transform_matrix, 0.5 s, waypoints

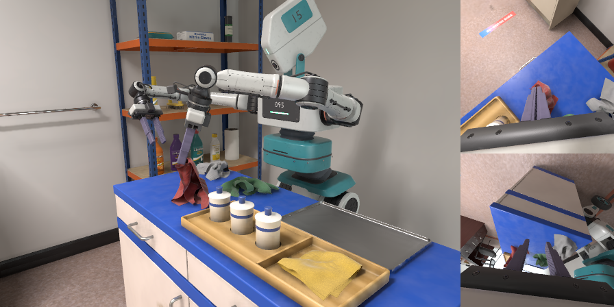R 528 -317 131, -1 64 -77, -98 -14 -11, 43. L 632 66 146, 20 -27 -94, -54 -83 12, 2. Base. Camera 1114 934 404, -59 -77 -24, -79 61 -1
right matrix: 0.183 -0.983 -0.007 0.528 -0.752 -0.144 0.643 -0.317 -0.633 -0.113 -0.766 0.131; gripper: 0.043
left matrix: 0.817 -0.542 0.199 0.632 -0.486 -0.831 -0.269 0.066 0.311 0.123 -0.942 0.146; gripper: 0.002
base: 0.000 0.000 0.000

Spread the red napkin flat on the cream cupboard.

right matrix: 0.147 -0.989 -0.025 0.523 -0.676 -0.119 0.727 -0.300 -0.722 -0.090 -0.686 0.136; gripper: 0.047
left matrix: 0.945 -0.270 0.182 0.603 -0.215 -0.937 -0.277 0.059 0.245 0.223 -0.944 0.201; gripper: 0.005
